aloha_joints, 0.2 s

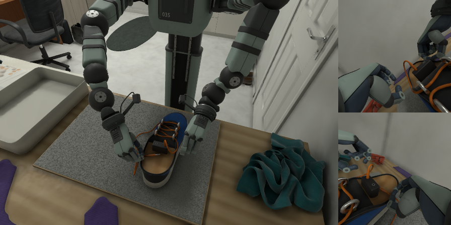R joints 80 6 80 43 23 -15 -58, 659 70 84, -13 55 -83, 92 39 11, 0, tips 15 33 90, 17 43 91, 6 37 56, -8 35 50. L joints 115 18 9 101 -22 50 -31, 632 182 115, 54 -17 -83, -84 0 -54, 7, tips 15 -25 91, 15 -54 92, 5 -36 62, -8 -34 55. Torso joints 741. Base. Camera 939 224 582, -68 -19 -71, -30 95 3
[1.998, 0.319, 0.161, 1.760, -0.379, 0.867, -0.533, 0.09, 0.015, -0.025, 0.091, 0.015, -0.054, 0.092, 0.005, -0.036, 0.062, -0.008, -0.034, 0.055, 1.388, 0.108, 1.404, 0.752, 0.393, -0.260, -1.007, 0.00, 0.015, 0.033, 0.090, 0.017, 0.043, 0.091, 0.006, 0.037, 0.056, -0.008, 0.035, 0.050, 0.741, 0.000, 0.000, 0.000]

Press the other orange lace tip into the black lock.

[1.998, 0.319, 0.160, 1.760, -0.380, 0.867, -0.533, 0.09, 0.015, -0.025, 0.091, 0.015, -0.054, 0.092, 0.005, -0.036, 0.062, -0.008, -0.034, 0.055, 1.413, 0.092, 1.393, 0.750, 0.425, -0.252, -0.993, 0.06, 0.015, 0.026, 0.091, 0.015, 0.053, 0.092, 0.005, 0.037, 0.062, -0.008, 0.034, 0.054, 0.741, 0.000, 0.000, 0.000]
